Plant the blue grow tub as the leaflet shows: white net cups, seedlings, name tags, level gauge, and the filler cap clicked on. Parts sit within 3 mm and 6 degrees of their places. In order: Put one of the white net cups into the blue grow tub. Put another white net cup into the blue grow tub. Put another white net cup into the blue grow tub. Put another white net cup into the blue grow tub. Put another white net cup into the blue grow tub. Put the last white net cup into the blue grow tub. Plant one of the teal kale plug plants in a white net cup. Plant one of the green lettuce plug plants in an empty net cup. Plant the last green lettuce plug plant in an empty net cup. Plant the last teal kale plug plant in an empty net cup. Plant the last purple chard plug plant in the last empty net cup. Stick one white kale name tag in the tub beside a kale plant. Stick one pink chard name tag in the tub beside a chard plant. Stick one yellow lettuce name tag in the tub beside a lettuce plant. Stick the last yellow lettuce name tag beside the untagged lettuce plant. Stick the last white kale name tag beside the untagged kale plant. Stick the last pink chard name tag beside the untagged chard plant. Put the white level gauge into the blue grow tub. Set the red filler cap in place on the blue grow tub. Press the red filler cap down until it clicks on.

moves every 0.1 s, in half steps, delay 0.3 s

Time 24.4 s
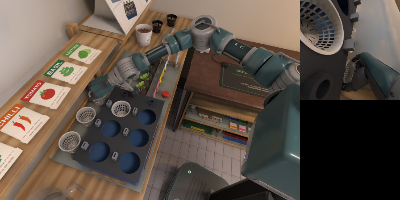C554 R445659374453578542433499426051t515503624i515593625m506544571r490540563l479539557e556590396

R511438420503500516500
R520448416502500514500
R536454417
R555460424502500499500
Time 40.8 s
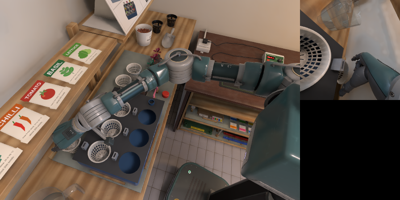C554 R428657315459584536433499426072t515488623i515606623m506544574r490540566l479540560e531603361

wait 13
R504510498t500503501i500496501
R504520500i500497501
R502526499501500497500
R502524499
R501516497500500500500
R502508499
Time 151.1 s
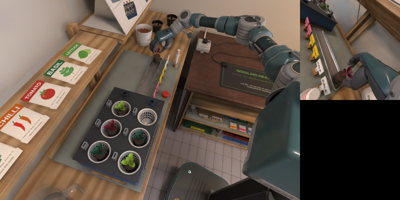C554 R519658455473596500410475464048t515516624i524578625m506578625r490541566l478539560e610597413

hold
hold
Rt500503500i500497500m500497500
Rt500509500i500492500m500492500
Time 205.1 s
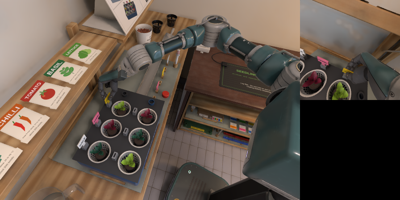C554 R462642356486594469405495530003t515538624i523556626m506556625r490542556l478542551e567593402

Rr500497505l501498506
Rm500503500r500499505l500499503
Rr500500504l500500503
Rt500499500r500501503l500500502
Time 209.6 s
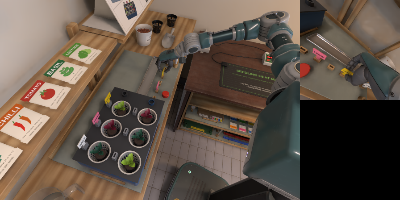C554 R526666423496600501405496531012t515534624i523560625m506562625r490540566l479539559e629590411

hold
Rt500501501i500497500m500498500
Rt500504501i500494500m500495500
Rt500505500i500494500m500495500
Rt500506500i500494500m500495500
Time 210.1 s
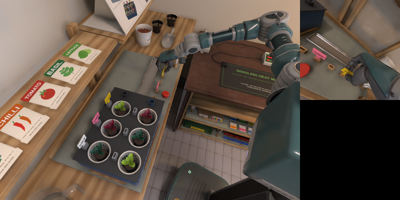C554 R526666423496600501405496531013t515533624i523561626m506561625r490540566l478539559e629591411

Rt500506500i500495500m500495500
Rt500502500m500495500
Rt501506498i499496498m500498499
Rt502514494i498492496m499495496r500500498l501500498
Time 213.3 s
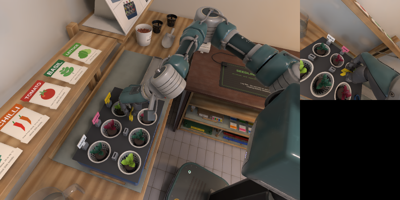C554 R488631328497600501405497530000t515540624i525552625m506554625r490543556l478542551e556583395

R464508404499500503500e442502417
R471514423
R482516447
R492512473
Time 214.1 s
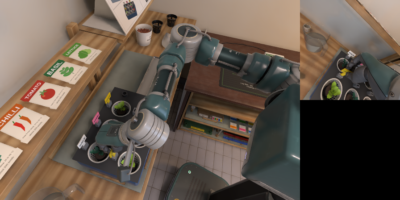C554 R476634297497600501405497531000t515540624i525552625m506554625r490543556l478542551e532584367

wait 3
R502502499
hold
hold
Rt504521491i496488495
hold
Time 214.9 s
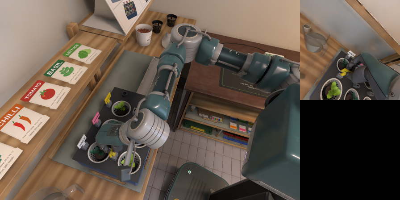C554 R476634298496600501405496531000t515540624i525552625m506554625r490543556l478542551e533584368

R502500499500502500500
R502500499500504500500
R502502499501504502500
R502502499503506501500
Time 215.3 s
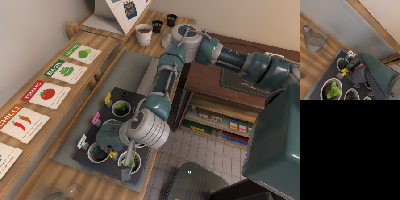C554 R476634298496600501405496531000t515540624i524553626m506554625r490543556l478542551e533584368

R502502499503506501500
R501502497501506502500
R501504497501506502500
R501504497501506502500
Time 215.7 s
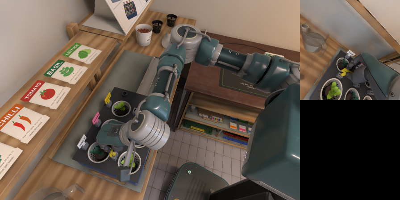C554 R476635298496600501406496534000t515540624i524553626m506554625r490543556l478542551e532584367

R502502499503506501500
R502504499
R502508499500502500500
R501510497
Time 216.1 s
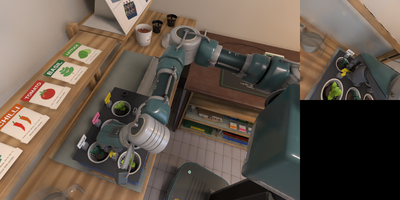C554 R476636298495600502408495538000t515540624i524553626m506554625r490543556l478542551e532585366

R502510499
hold
R502502499
hold
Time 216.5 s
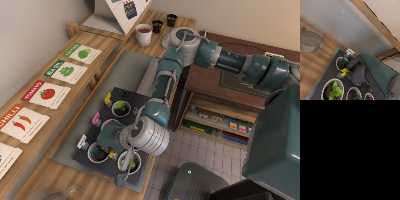C554 R476637298495600503408495540000t515540624i524553626m506554625r490543556l478542551e531586365

hold
R502506499
R502514499
R501516497
R501514497
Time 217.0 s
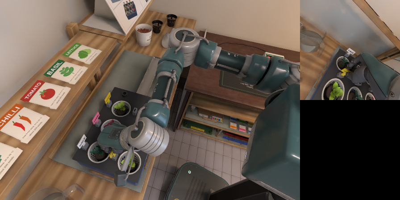C554 R476638298495600502408495540000t515540624i524553626m506554625r490543556l478542551e531586365

hold
R502502499
hold
hold
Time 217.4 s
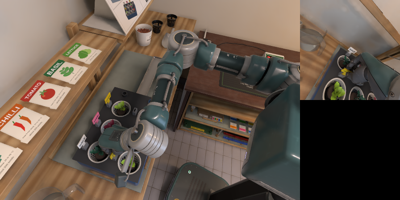C554 R476641298495600503408495540000t515540624i524553626m506554625r490543556l478542551e531588365

Rt502511497i498493498m500495498
Rt499500500i500499500m500499500
Rt500499500i500501500m500501500
Rt500499500i500503500m500502500
Rt500499499i500504500m500502499
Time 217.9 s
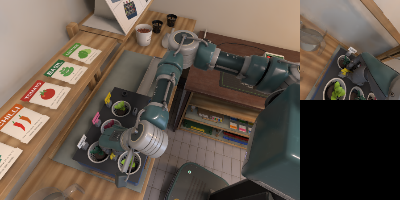C554 R476641298495600502408495540000t515540624i524553626m507554625r490543556l478542551e531588365

Rt500498499m500503499
Rt500492500i500510500m500508500r500498504l501498502
Rt500491500m500508500l500499503
Ri500507499r500498507l501498505
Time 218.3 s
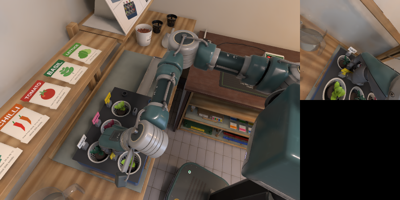C554 R476641298495600503408495540004t515537624i524556626m507557625r490543556l478542551e531588365

Rm500503500r500500504l500499504
Rr500500504
Rl500500502
R503488501r500500502
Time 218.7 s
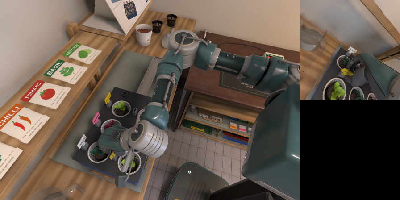C554 R476641298495600503408495540021t514529624i524565626m507565625r490541560l478540554e531588365

R506468508502500499500r500500502l501500502
R512456532504500498500
R524460562507498497500r500499501e529468553
R533474586509498496500l500499501e543468568
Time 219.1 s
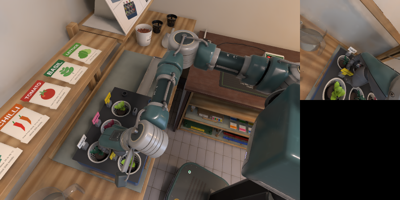C554 R476641298495600503408495540023t515528624i524565625m507566625r490541564l478540558e531588365

R538492597509500496500e550480574
R541506598511500495500e557492575
R540510596511498495500
R539516594511498495500
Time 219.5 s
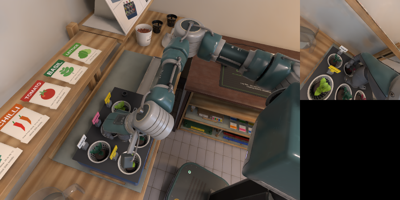C554 R480633310497600507408494538023t515528624i524566625m507566625r490540566l479539559e537581375

R537512595511500495500
R539516594511500495500e568496557
R539516594511498495500e574494554
R539516594511498495500e579498552
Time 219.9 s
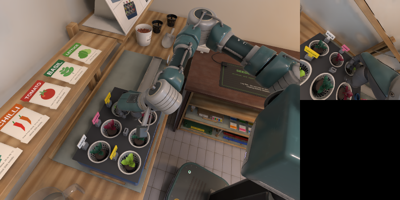C554 R488635332499599514407494537023t515528624i524566625m507566625r490540566l478539560e550581390

R539520594511500495500e582504548
R538518592511500495500e580504540
R538516592511498495500e582504535
R538516592511498495500e588508534
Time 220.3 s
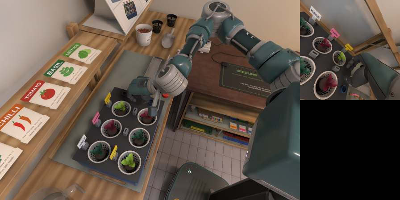C554 R497638352503598522407495536023t515528624i524566625m507566625r490540566l478539560e565580402

R539518594510500498500e590506529
R539518594510500498500e587502521
R537516595511498495500
R537518593511498495500
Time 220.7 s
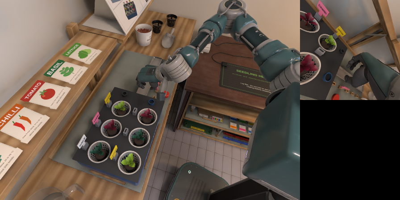C554 R505642373506595529406495535023t515528624i524566625m507566625r490540566l478539560e583581409

R539518594511498495500
R539518594512500497500
R539518594512500497500
R537518595511498495500e565502497
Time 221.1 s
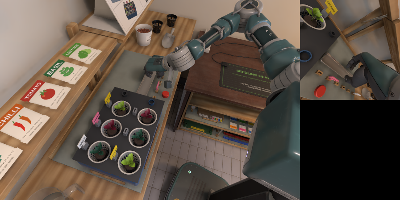C554 R513646394508593536406495534023t515528624i524566625m507566625r490540566l478539560e600582413

R537518595509498496500e557502495
R538516592510500498500e552504493
R540520592512500497500
R538522592512498497500
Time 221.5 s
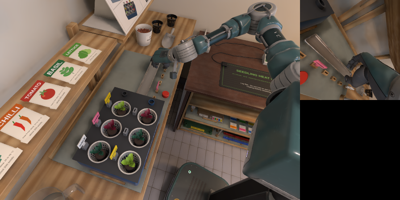C554 R521650415511589543406496533023t515528624i524566625m507566625r490540566l478539560e615584413

R539526588509498496500
R534524574509500496500
R528522555508500498500
R515516533
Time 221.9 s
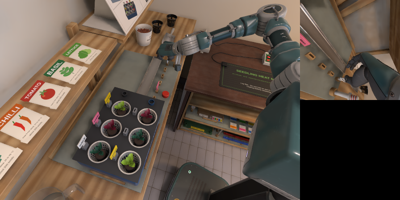C554 R529654436513586550405496532023t515528624i524566625m507566625r490540566l478539560e624586412

R508508512
hold
hold
hold
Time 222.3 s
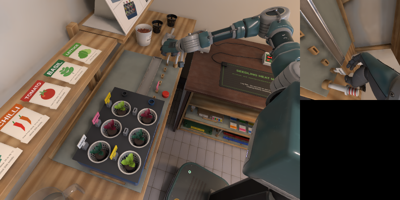C554 R535659449514583554405496531023t515528624i524566625m507566625r490540566l478539560e628587411

hold
hold
hold
R498496496
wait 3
R501510497t500504500i500496500m500496500
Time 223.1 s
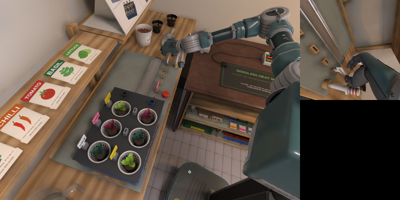C554 R535659449514583554405496531023t515528624i524566625m507566625r490540566l478539560e628587411

R501522497
R501530497i500496500m500496500
R501530497t501504500i500499500
R501518497t500500501i500499500
R501506497t501503499i500498499m499498499
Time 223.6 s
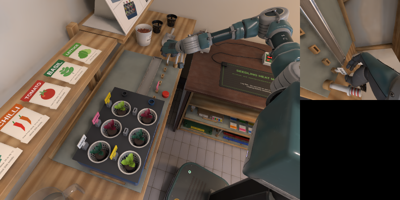C554 R535661449514583554405496531017t515531624i524563625m507563625r490540566l478539560e627588411

Rt501510497i499494499m499495499r500500498l501501498
Rt500499500i500500501m500500501r500500501l501500500
Ri500502501r500500501
Rt499494502l500500501
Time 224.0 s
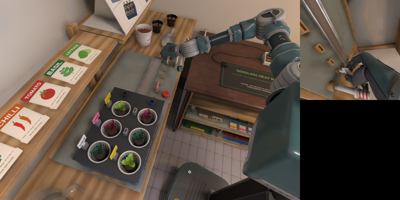C554 R535666449514583554405496531013t515533624i524561625m506561625r490540566l478539560e626589411

Rt500499501i500498500m500498500
Rt500505500i500495500m500495500
Rt500506500i500495500m500494500
Rt500506500i500494500m500495500
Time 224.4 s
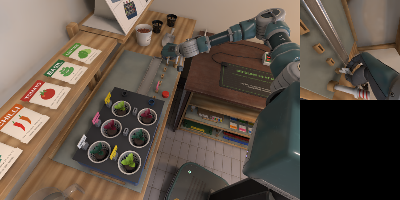C554 R535666449514583554405496531013t515533624i523560625m506561625r490540566l479539560e626589411

Rt500505500i500494500m500494500
Rt500502499i500498499m500498499
R501500497t501511496i499496498m499495497r500500498l500500498
Rt502519492i498494496m499493495r500500497
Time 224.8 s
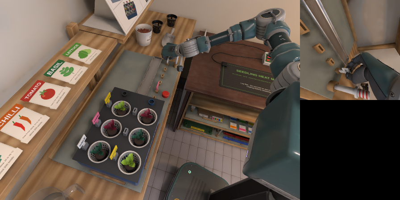C554 R535666449514583554405496531003t515538625i524555626m506555626r490540566l479539560e626589411

R500498496t503522491i498491496m499491495r500500497l501500497
R500482496r500500497e498492501
R498464492i498490496m499490495r500500497l501501497
R492452473r500500497
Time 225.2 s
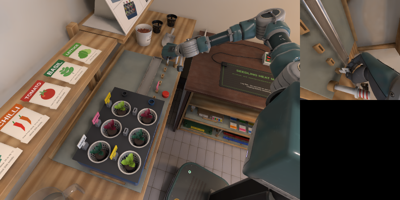C554 R535666449514583554405496531000t515539624i524554625m506553625r490540565l478539558e626589411

R482452447i497490496r500500497l500500498
R469456424t502520492r500501497l500500498
R463462407
R462468399r500501498l500501498
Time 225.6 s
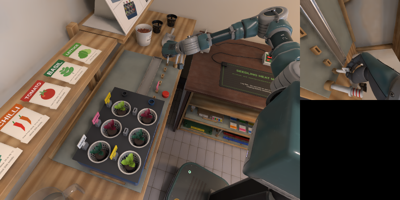C554 R534660447514583554405496531000t515540624i524554625m505553625r490540561l479540555e627587411

R462470399
R462474399
R462474399r500501499l500501499
R461474397
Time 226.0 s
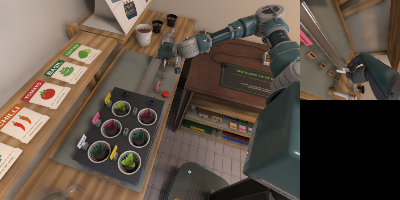C554 R527652429514583554405496531000t515540624i523554625m505553625r490541558l479540553e621586412

R461474397
R459474398r499501499
R462474399501500497500
R462474399
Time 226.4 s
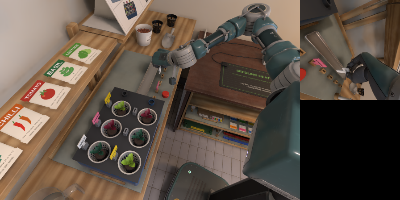C554 R519647408514583554405496531000t515540624i523554625m505553625r490542557l478541551e606586413

R461474397
R461474397
R461474397
R460476399
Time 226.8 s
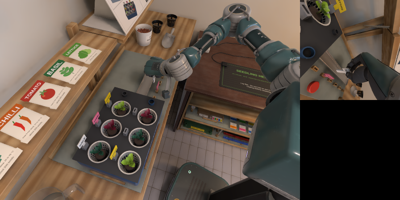C554 R510641387515583554405496531000t515540624i523554625m505553625r490542556l478542551e586586410

R460476399
R459478398
R459480398
R459482398501500502500
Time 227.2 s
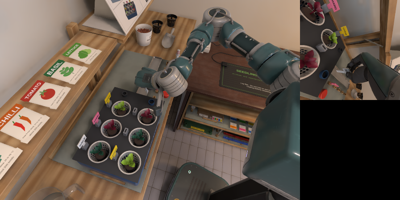C554 R502636366515583554405497531000t515540624i523554625m505553625r489542556l478542551e564586401

R459486398
R457494399
R459502402
R467510418
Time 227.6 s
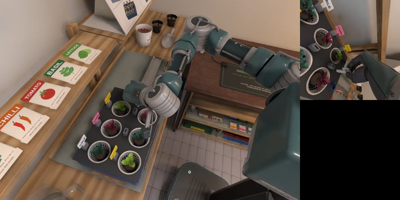C554 R493632345515583554405497531000t515540624i523554625m505553625r489542556l478542551e545587386

R477514440
R488512468
R497508488
hold
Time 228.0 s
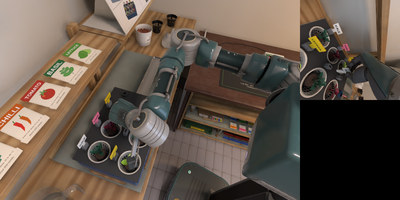C554 R485632325515583554405497531000t515540624i523554625m505553625r489542556l478542551e533589368

hold
hold
hold
hold
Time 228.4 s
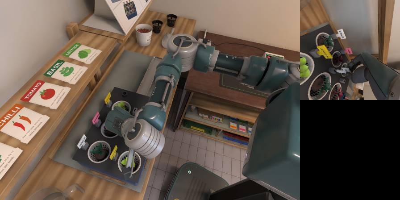C554 R483634321515583554405497531000t515540624i523554625m505553625r489542556l478542551e531591364

hold
R504500498
hold
Rt501519492i498489495
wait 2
R502502499498498501500e501482502
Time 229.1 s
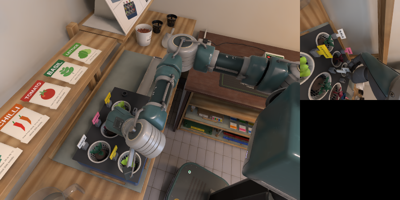C554 R483634321515583554405497531000t515540624i523554625m505553625r489542556l478542551e531591364

R502504499498494501500e501472506
R502506499498494501500e499476507
R502506499500494500500e501484506
R500502500500494500500e503482507
